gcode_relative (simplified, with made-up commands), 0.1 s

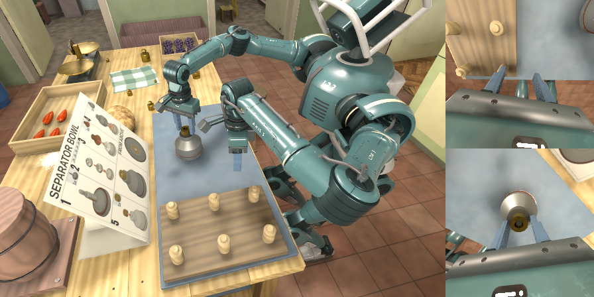R 557 -11 122, 0 1 -100, 84 -54 0, 44. L 408 193 161, 0 2 -100, -11 -99 -2, 57. Base. Camera 486 682 676, -6 -72 -69, -99 11 -3

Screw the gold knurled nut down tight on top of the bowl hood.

T1 G91 G1 X0.6 Y0.3 Z-0.4 A0.2 B0.1 C11.8 S43.9
